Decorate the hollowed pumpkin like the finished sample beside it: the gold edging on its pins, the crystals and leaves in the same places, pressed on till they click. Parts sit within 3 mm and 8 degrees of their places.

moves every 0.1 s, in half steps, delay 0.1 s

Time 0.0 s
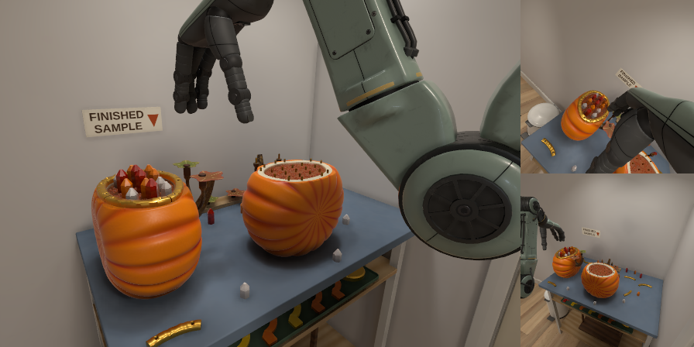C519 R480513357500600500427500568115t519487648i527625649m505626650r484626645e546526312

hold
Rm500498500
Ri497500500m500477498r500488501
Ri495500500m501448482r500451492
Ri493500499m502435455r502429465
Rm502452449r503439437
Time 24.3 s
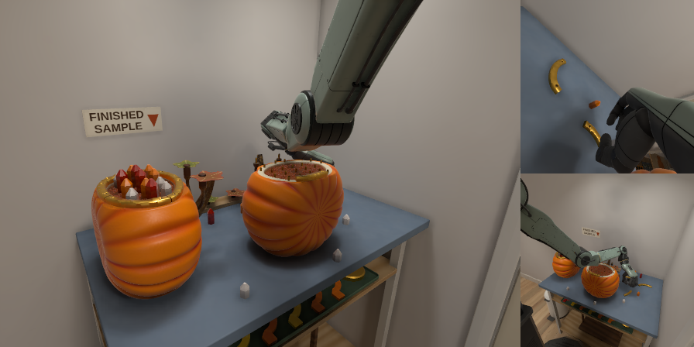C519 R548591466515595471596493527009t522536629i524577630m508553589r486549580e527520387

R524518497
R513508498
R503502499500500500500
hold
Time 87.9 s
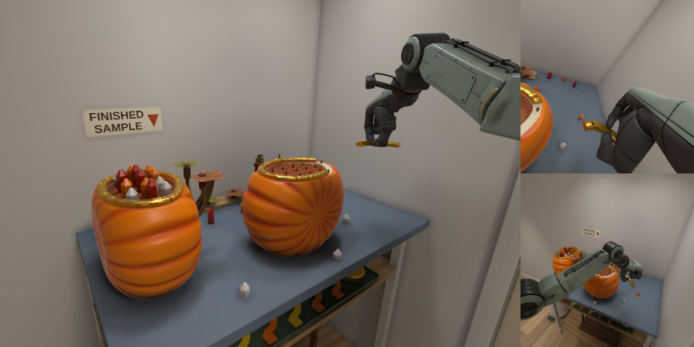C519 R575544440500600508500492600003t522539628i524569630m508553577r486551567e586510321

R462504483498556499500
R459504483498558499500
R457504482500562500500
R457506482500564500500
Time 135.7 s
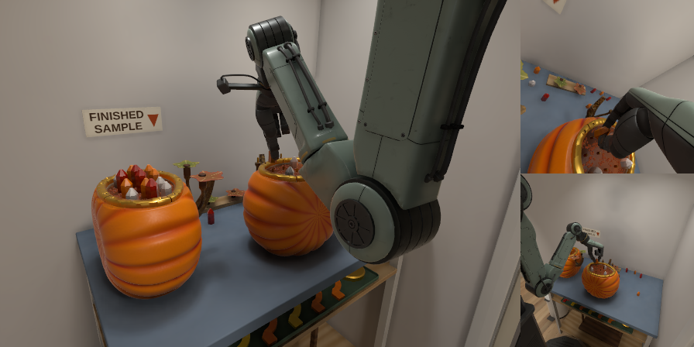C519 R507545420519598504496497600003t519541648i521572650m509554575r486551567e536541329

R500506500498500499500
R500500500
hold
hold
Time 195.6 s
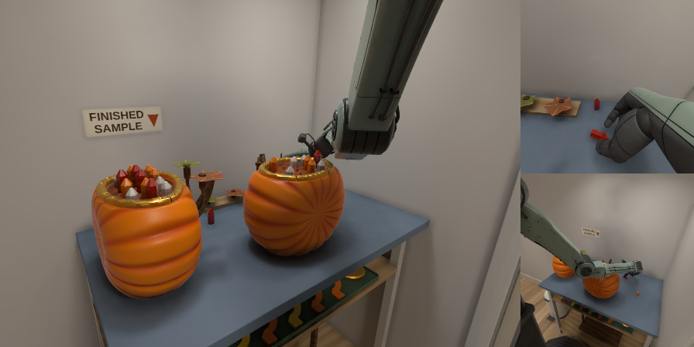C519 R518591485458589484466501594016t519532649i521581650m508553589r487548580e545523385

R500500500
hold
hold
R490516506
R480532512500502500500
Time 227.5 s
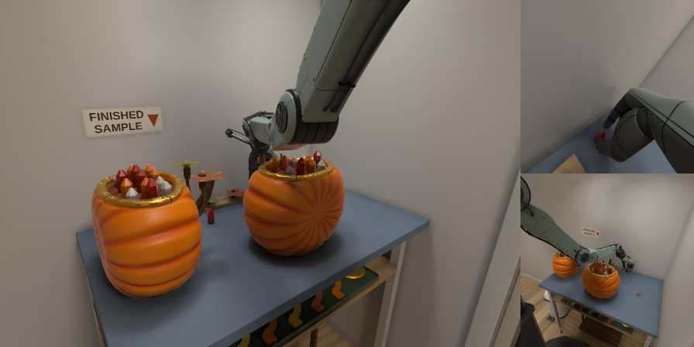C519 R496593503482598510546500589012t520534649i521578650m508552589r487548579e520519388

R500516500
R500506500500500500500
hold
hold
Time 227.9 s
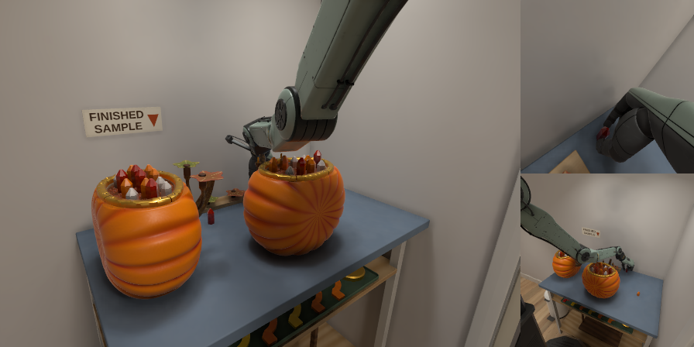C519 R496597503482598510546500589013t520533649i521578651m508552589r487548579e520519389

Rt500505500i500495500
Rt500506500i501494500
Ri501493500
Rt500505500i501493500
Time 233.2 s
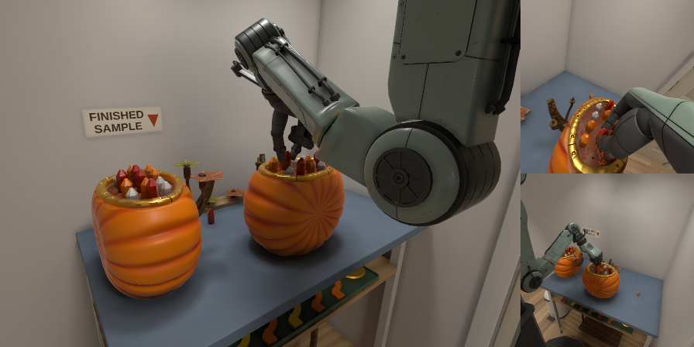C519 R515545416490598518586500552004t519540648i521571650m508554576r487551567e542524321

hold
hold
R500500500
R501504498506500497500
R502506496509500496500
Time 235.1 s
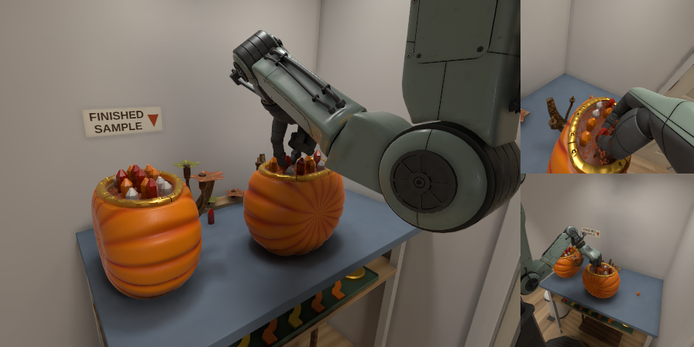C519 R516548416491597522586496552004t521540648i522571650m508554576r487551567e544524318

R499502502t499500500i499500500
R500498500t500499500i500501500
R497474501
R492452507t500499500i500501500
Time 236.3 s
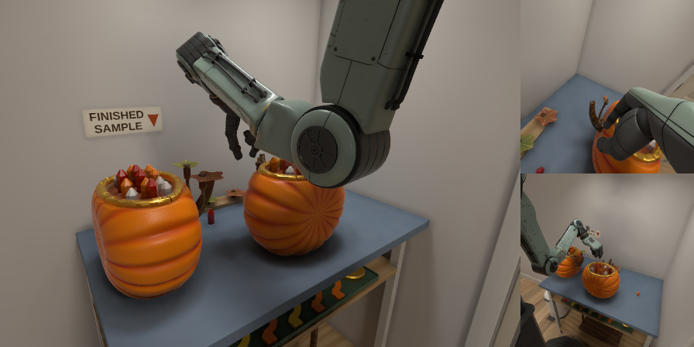C519 R488550431495598518588496547009t520537648i521577651m508553587r487549578e524522342

R447576527488512498500
R453568525489510499500r500499501
R457564522489510499500
R459560521489510499500
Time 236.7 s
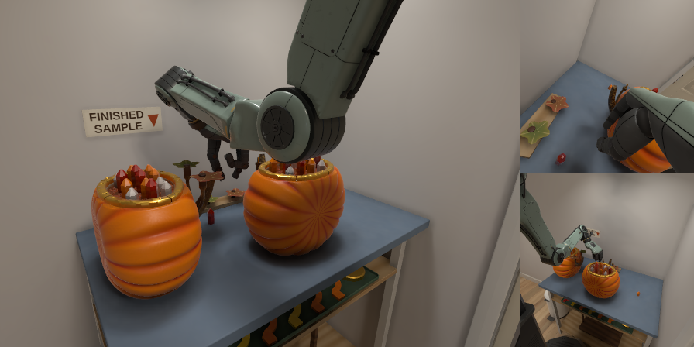C519 R478564436498599510591498540009t520537648i521577651m508552589r487549579e513518352

R463556519491508500500
R464552517491508500500
R467548516493506501500
R471542516496504500500
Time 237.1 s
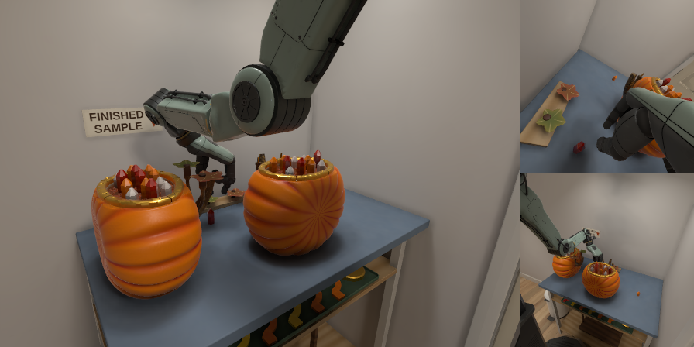C519 R468579440500600502594499533009t520537648i521577651m508552589r487548580e502511363

R478534511
R483524507
R492512502499500502500
R497502501
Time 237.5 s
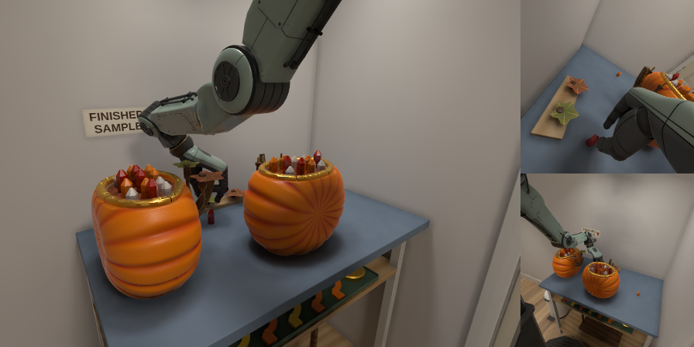C519 R464585442500600500595500532009t520537648i521577651m508552589r487548580e494504370

hold
R500500500
hold
hold
R500518500t500498500
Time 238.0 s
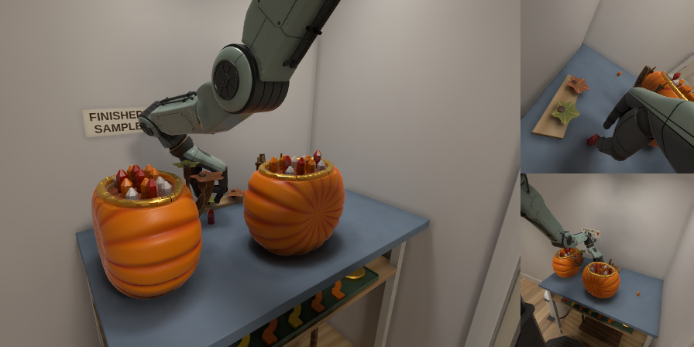C519 R464586443500600500595500532009t520537648i521577651m508552589r487548580e494504370

R500536500t500497500i500502499
R500538500t500497500
R500532500i500502500
R500524500
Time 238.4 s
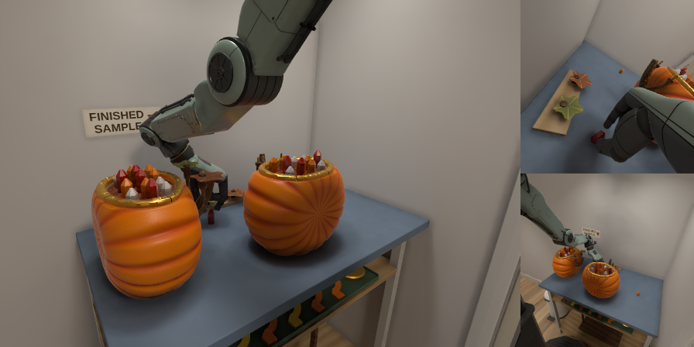C519 R464592443500600500595500532012t520534648i521578650m508553589r487548580e492501373

R501516498
R500506500
hold
hold
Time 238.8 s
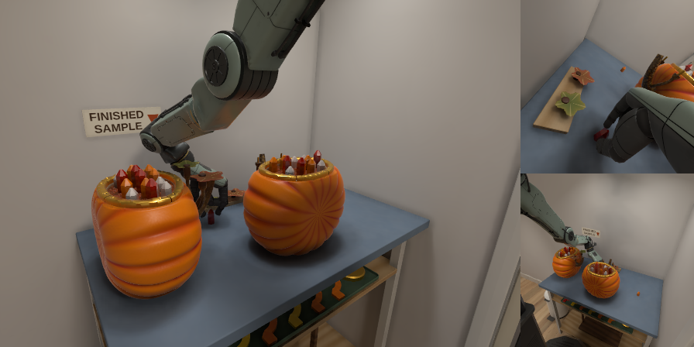C519 R464595443500600500595500532013t520534648i521579650m508553589r487548580e490499375

Rt500501500i500498500
Rt500505500i500495500
Ri500494500
Ri501494500
Rt500503500i501494500
Rt500499500i500498499
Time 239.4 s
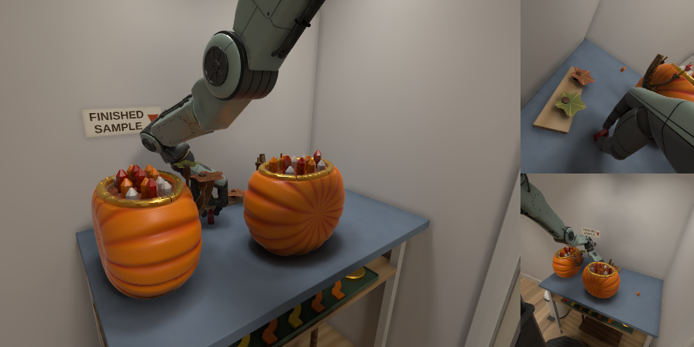C519 R464595443500600500595500532006t520538649i521573651m508553589r487548580e490499375

Rt501507498i501492497m500500499r500501498
Rt501515495i502486494m500500496r500500496
Rt502521493i503482493
Rm500500496r500500496
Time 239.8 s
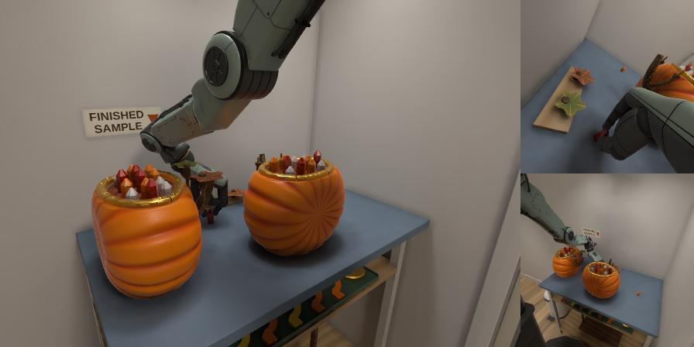C519 R464595443500600500595500532004t520539648i521571649m508553587r487548577e490499375

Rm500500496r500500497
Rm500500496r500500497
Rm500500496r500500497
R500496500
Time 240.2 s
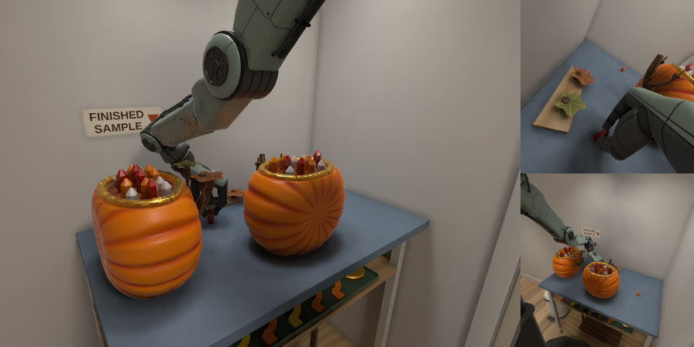C519 R464595443500600500595500532003t519539648i521571649m508553582r487548574e490499375

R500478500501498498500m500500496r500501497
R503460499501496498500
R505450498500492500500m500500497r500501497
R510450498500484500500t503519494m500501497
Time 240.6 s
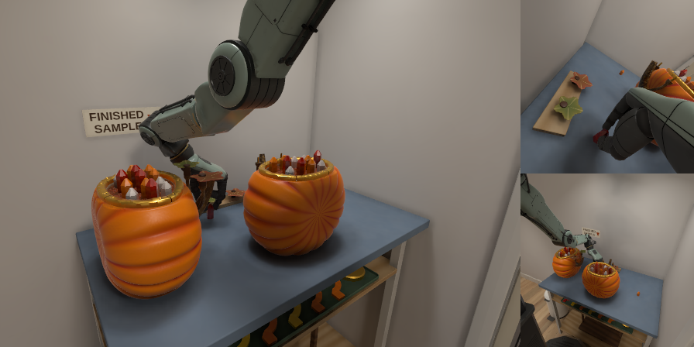C519 R464589443500600500594500534000t520546646i523564647m508553578r487549570e493502372

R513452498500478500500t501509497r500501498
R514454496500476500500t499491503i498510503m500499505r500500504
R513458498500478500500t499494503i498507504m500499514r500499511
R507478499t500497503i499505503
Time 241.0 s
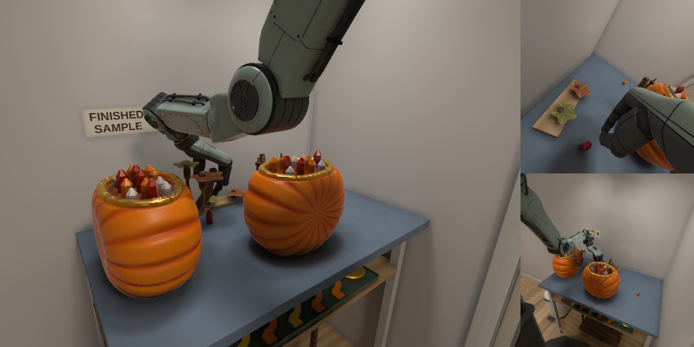C519 R466579442500600500587500549000t520546647i522566648m508553579r487550571e501510363

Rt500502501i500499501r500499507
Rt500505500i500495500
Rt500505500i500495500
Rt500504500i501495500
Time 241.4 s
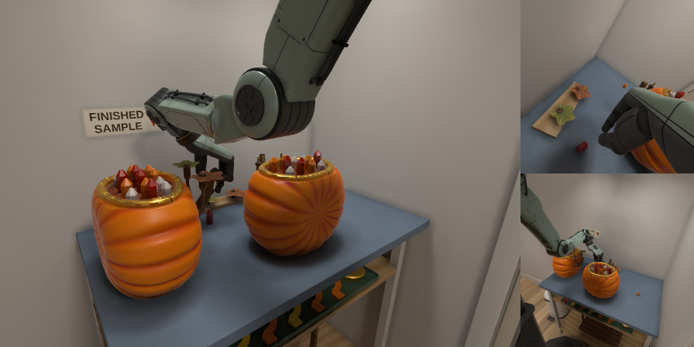C519 R467577442500600500586500551000t519546648i522567651m508553590r487548580e503512362

R498502499t500497500i500502500
R488520501500504500500t500493500i499507500
R479540500500510500500t500490500i498511500
R478540502500510500500t500489500i498512500
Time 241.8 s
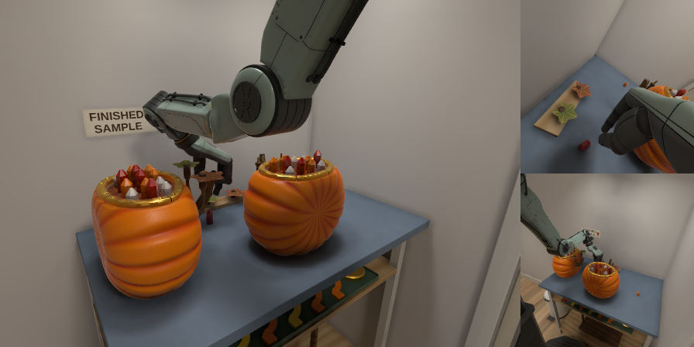C519 R465580442500600500587500549000t519543649i522569650m508553590r487548580e502511363

R483528502500506500500t500492500
R491514500t500495500
hold
hold
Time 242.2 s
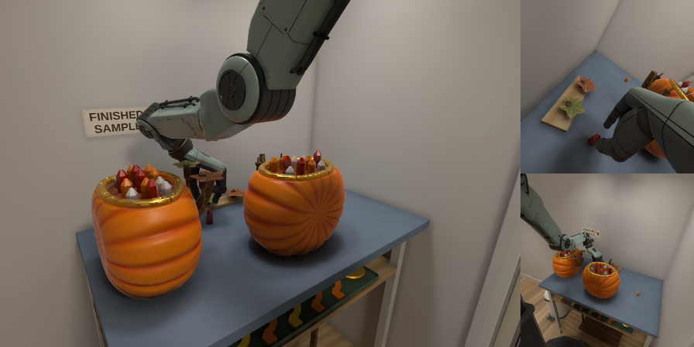C519 R462586442500600500589500545012t519534649i520578650m508553590r487548580e497507366

hold
hold
R502518501
R504534500500498500500
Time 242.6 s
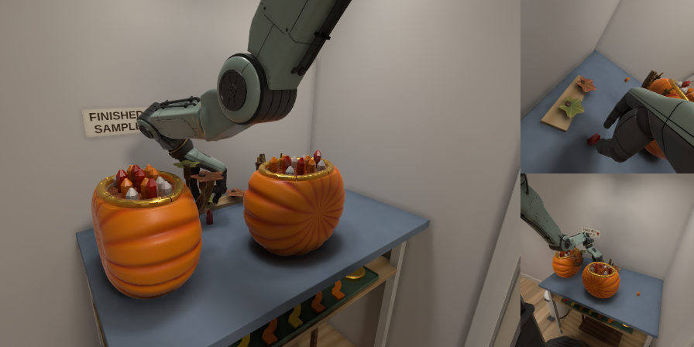C519 R462586442500600500589500546013t519534649i520578650m508553590r487548580e497507366

R503538499
R501532498
R500524500
R500516500
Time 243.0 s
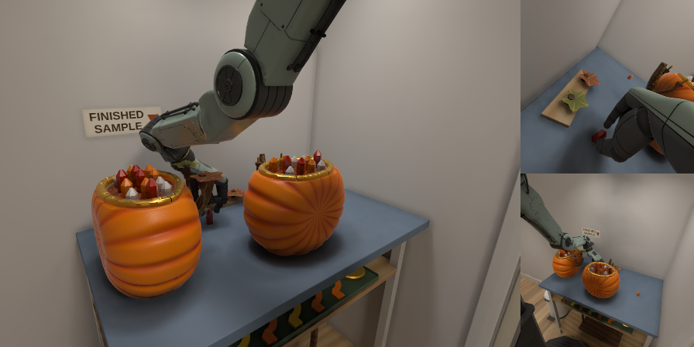C519 R463594442500600500589500546013t519534649i520578650m508553590r487548580e495505368

R500508500
hold
hold
Rt500503500i500497500
Rt500506500i501493500
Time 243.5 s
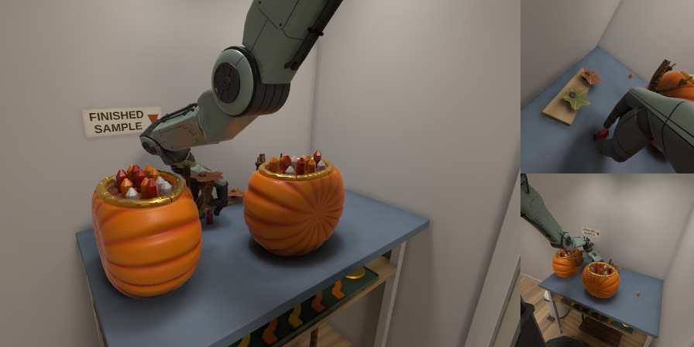C519 R463596442500600500589500546013t519534649i520578650m508553590r487548580e494505369

hold
Rt500505500i501493500
Rt500501499i500497499
Rt501508498i501491497m500499498r500500498
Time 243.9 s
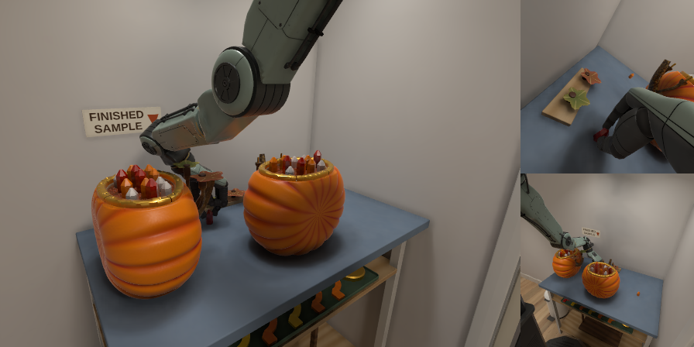C519 R463596442500600500589500546006t519538649i521572651m508553590r487548580e494505369

Rt502516495i503484494m500499496r500500496
Rt502521493i503480492
Ri503481493m500500496r500500496
Rt502520493i503480493m500500496r500500497
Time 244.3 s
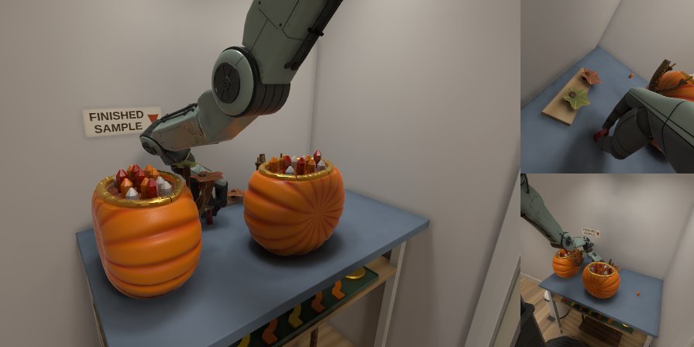C519 R463596442500600500589500546003t519539648i521571650m508552586r487548576e494505369

Rm500500496r500500497
Rt503520494m500500496r500500497
hold
R500494500m500500496r500501497
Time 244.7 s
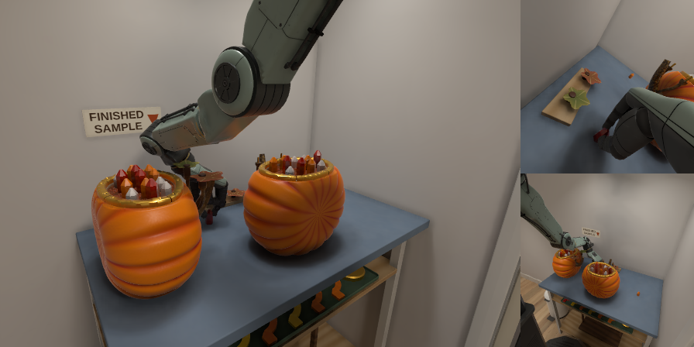C519 R463596442500600500589500546003t519540648i521571650m508552582r487548573e494505369

R502470501500498500500
R508444502500494500500m500500496r500501497
R513434505500486500500
R519436508500476500500m500501498r500501498
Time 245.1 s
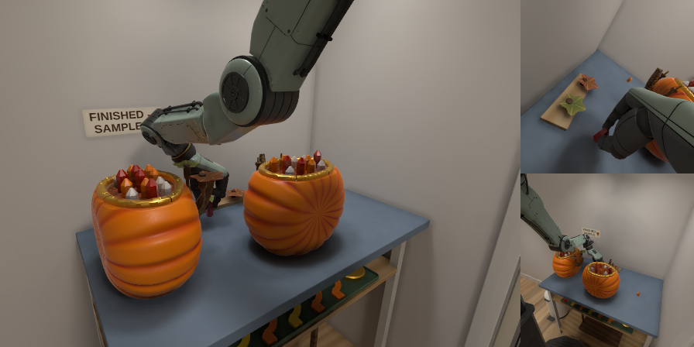C519 R464588442500600500587500549003t519540648i521571650m508553578r487549569e498508366

R520440509500470500500
R521440507500468500500
R524434510500460500500m500501499r500502499
R530428511501454498500
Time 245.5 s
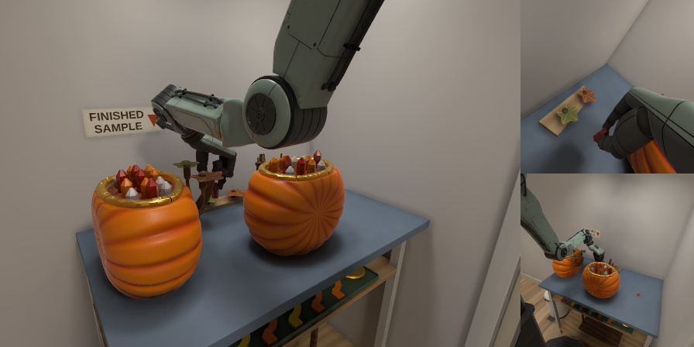C519 R468574444500600500573501568003t519540648i521571650m508553576r487550568e507514359

R535424512501448498500
R536424512500444500500
R537426511500442500500
R539430507500442500500
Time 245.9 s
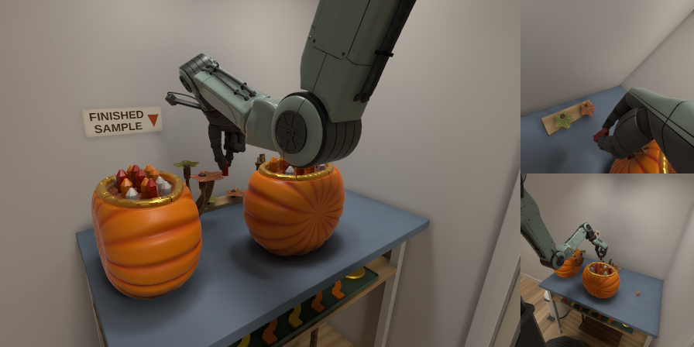C519 R476557447500600500541500591004t519540648i521571650m508554575r487552567e518519352

R542432502500442500500
R547438493500442500500
R552442487500442500500
R559450479500440500500
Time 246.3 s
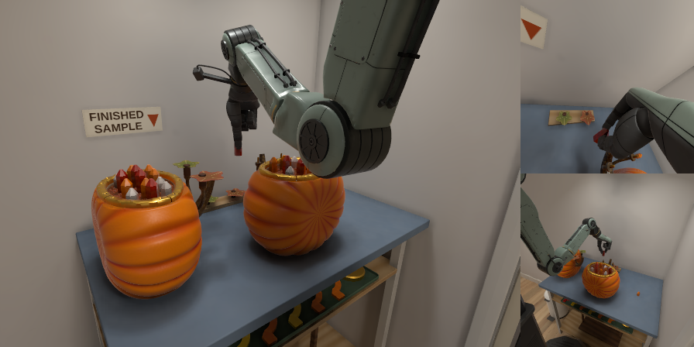C519 R486543446500600500497500600004t519540648i521571650m508554575r487552567e526521348

R562458467500440500500
R568470457500438500500
R573480448500436500500
R576488443500438500500
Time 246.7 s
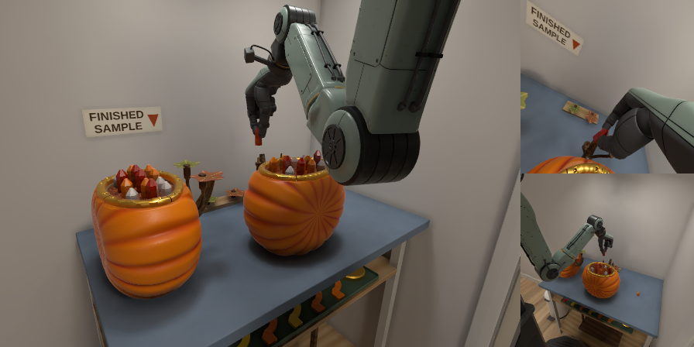C519 R500534438500600501452499588004t519540648i521571650m508554575r487552567e533523343

R575496440498442499500
R572508445497448501500
R565520451496456500500t504520493
R548536464496466498500
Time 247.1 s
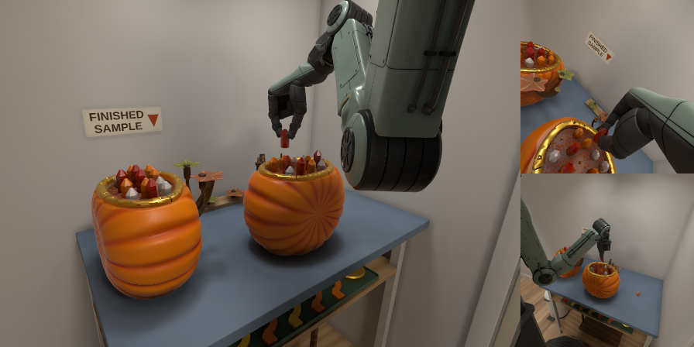C519 R516534426498600502420497560004t519540648i521571650m508554575r487552567e538524339

R531548480496476498500
R515546490496488498500
R505536496
R501520498
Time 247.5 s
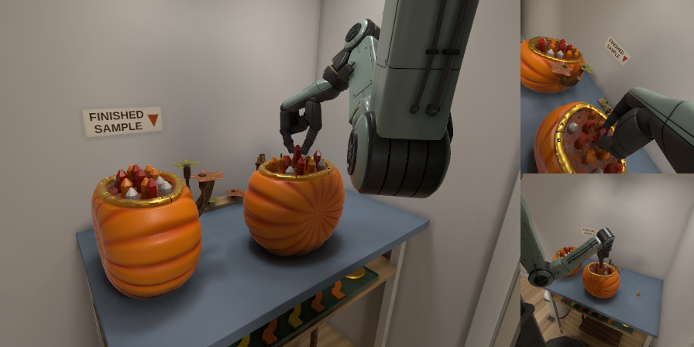C519 R522542422499600501412498548004t519540648i521571650m508554575r487552567e539524336

hold
hold
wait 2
R501502503501500503500
R503504504501500507500
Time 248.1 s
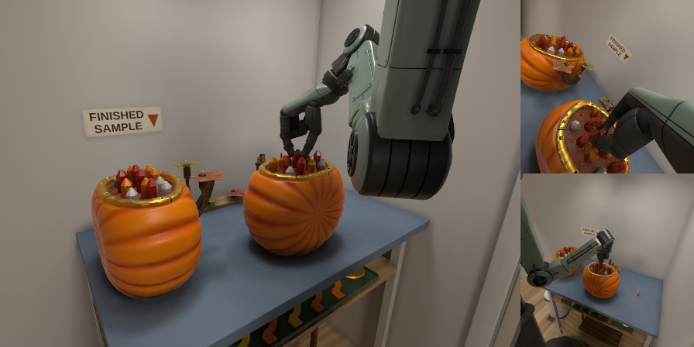C519 R522544422499600501412499548004t519540648i521571650m508554575r487552567e539524335

R503506504501500507500
R502508501
R500512500
R500512500
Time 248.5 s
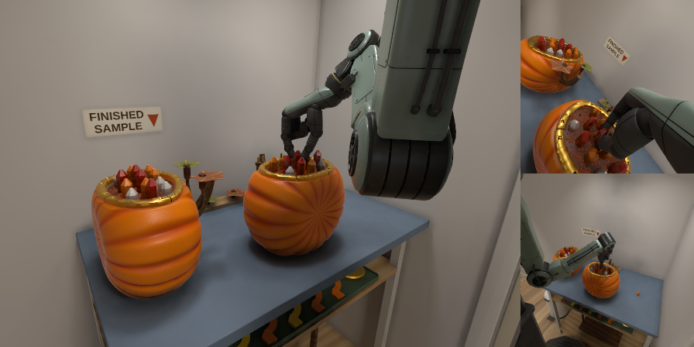C519 R522546422495600501412495548004t520540648i521571650m508554575r487552567e539524334

R500510500
R500512500
R500516500
R500518500
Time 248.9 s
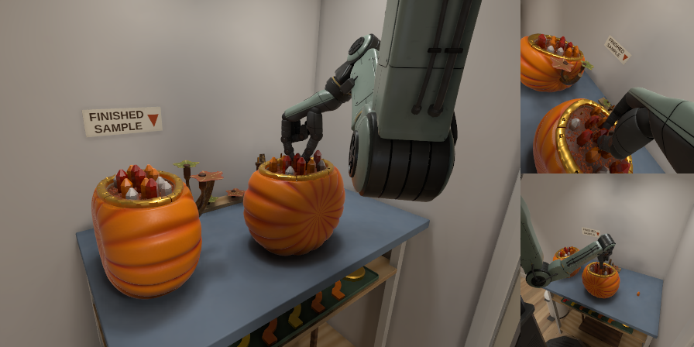C519 R522547423495600502412495548004t520540648i521571650m508554575r487552567e539524334

R500520500
R499520502t502520494
R498502504500500500500
R499502502498500499500
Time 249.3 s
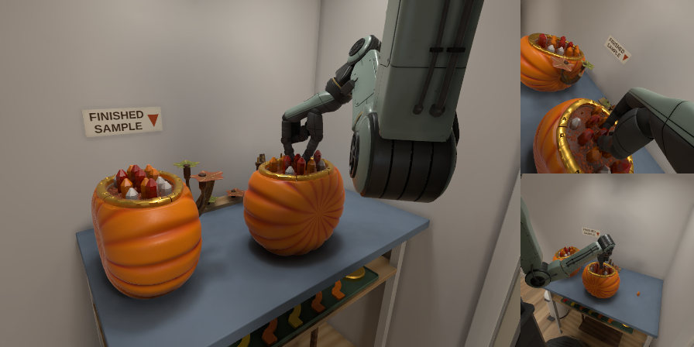C519 R522548422495600502412495548004t520540648i521570650m508554575r487552567e539524333

hold
hold
hold
hold
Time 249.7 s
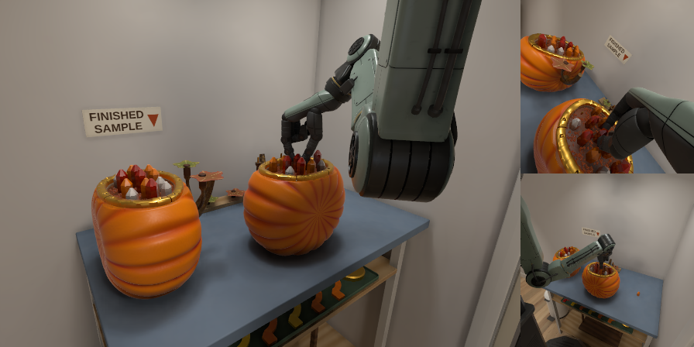C519 R522547422495600502412495548004t520539648i521570650m508554575r487552567e539524334

Rt502519494i504482493
R500502500t501509497i502491497
R500500500t499500500i499500500
Rt500499500i499500500
R500496500i499501500
R503474504499504502500t500499500
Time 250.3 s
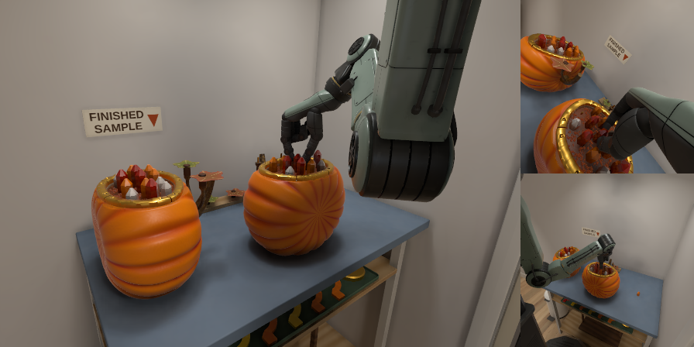C519 R522547422495600501412495548006t520538649i521571650m508554575r487552567e539524334

R511450510500512500500i500501500
R540450528498522499500t500498500i500503500m500500502r500499502
R568466547498532499500t500499500i500504500r500498506
R584492560499540497500m500498508
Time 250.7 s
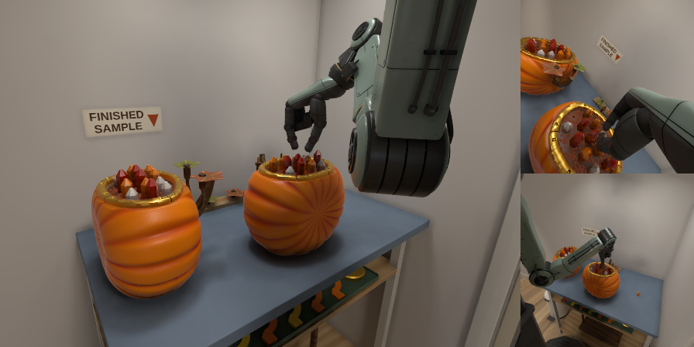C519 R526539425496600501417496556008t520536649i521573650m508554576r487552567e540524338

R589516567499546497500t500501500m500496508r500499506
R577544572499552497500m499499508r500499506
R560568575500556496500m499500506r500499506
R547582574500556496500m500502504
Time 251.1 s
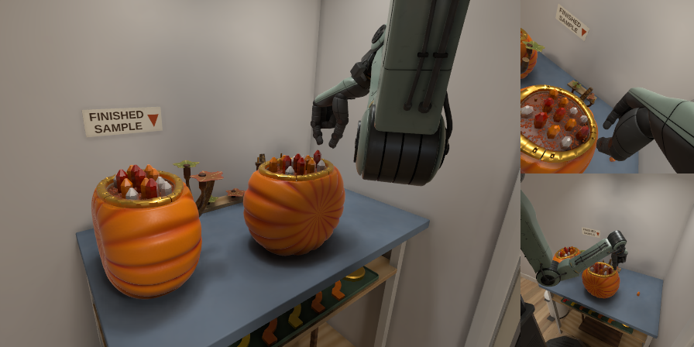C519 R544542440496600501441497581008t520536649i521576650m508551584r487550575e543523344

R539586575502556496500m500500503r500499502
R536588573502556496500m500500502
R534590572500554496500m500500501
R531586569502548496500
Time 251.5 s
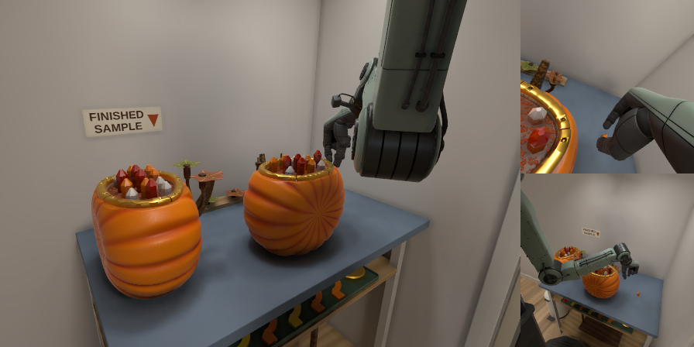C519 R554560456498600500479500598008t520537649i521576650m508552589r487548579e543522347

R530580563502542496500
R525570556502534496500
R521560550502526496500r500500501
R517550541501518498500
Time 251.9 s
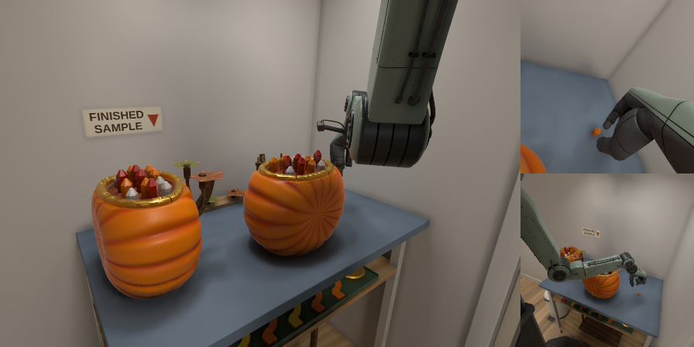C519 R561578471499600499511501599008t520537649i521576650m508552589r487548579e544520356

R514542533503512499500
R510532523
R508522515501502498500
R503512506
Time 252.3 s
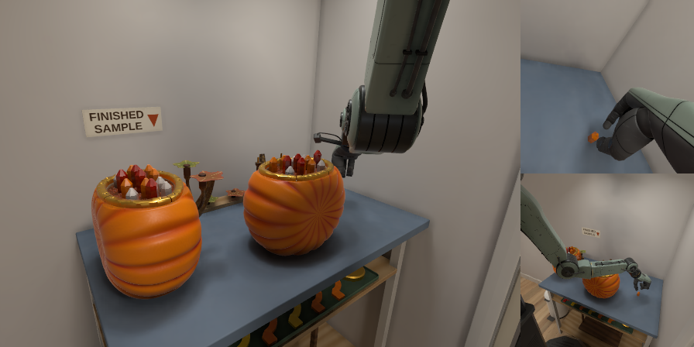C519 R564587478499600500521500598008t520537649i521576650m508552589r487548580e546517365

hold
hold
hold
hold
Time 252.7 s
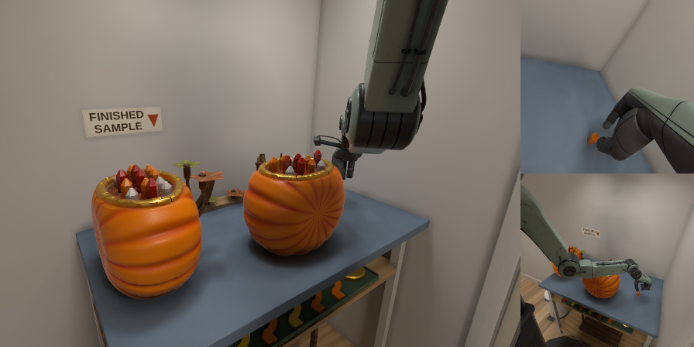C519 R565588479500600500522500598008t520537649i521576650m508552589r487548580e546516366

R500518500t500499500i500501500
R498536499t500497500i499503500
R498540499
R500534500
